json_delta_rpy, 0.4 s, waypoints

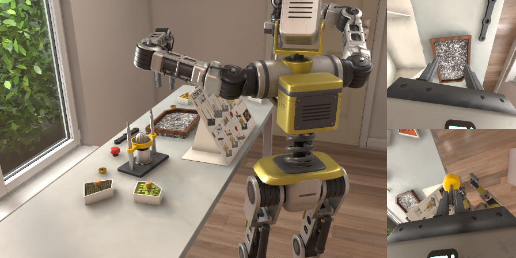R 472 -101 1212, 0 0 -100, -60 -80 0, 12. L 461 393 1099, 0 0 -100, 74 67 0, 60. Base. Camera -1228 572 1633, 90 -16 -40, -18 -98 -3

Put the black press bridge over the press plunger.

{"right": {"position": {"x": -12.6, "y": -19.1, "z": 41.9}, "rotation": {"roll": 0.0, "pitch": 0.1, "yaw": 0.0}, "grip": 0.00}, "left": {"position": {"x": -0.1, "y": 79.2, "z": -67.8}, "rotation": {"roll": 0.2, "pitch": -0.3, "yaw": 4.3}}}
